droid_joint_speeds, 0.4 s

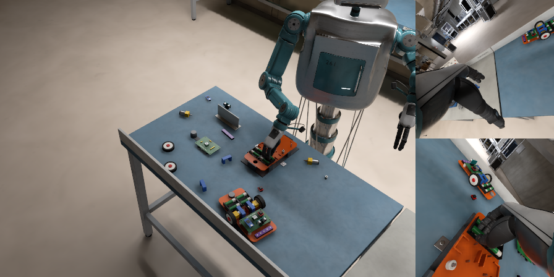R joints 20 14 -32 98 -12 -84 54, 488 -192 58, 1 -5 -100, 92 -40 3, 9, tips 15 33 124, 23 57 126, 6 56 125. L joints 44 38 -15 122 41 -110 32, 467 279 327, 0 0 -100, -100 0 0, 96, tips 15 12 123, 21 -106 124, 4 -106 125. Torso joints 431. Base. Camera 1770 42 1389, -67 -28 -69, -38 92 0

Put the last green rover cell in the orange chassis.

[-0.05, 0.03, 0.03, 0.03, 0.03, 0.08, 0.02, 1.00, 0.000, 0.000, 0.000, 0.000, 0.000, 0.000, 0.000, 0.000, 0.000, 0.00, 0.00, 0.00, 0.00, 0.00, 0.00, 0.00, 0.00, 0.000, 0.000, 0.000, 0.000, 0.000, 0.000, 0.000, 0.000, 0.000, 0.000, 0.000, 0.000, 0.000]
